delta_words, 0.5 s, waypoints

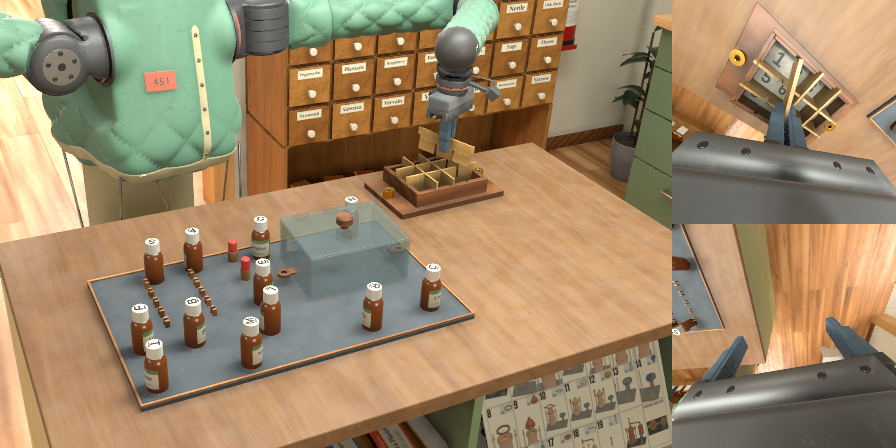R -577 577 1054, 0 100 0, -83 0 -56, 110. L 257 755 1662, -1 100 -1, -60 -2 -80, 3. Base. Camera 861, 2 50 87, 100 -4 0

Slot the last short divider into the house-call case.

R right 0 tipaway 0 L right 8 away 4 tipaway 1 cw 11 close 3 B500500500
